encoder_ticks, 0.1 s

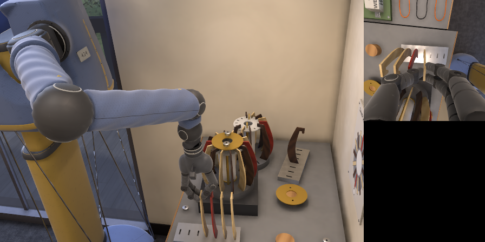R joints 100 58 -122 122 -66 -11 -26, 605 -352 203, 5 1 -100, -100 4 -5, 0, tips 0 -11 176, 15 10 178, -15 10 177. Torso joints 890. Base. Camera 779 -1311 1071, -19 84 -51, 98 16 -10
3184,2706,664,3439,1300,1927,1747,0,0,-11,176,15,10,178,-15,10,177,890,0,0,2048

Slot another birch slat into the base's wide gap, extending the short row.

3201,2712,673,3450,1282,1942,1755,0,0,18,159,15,-11,166,-15,-10,167,890,0,0,2048
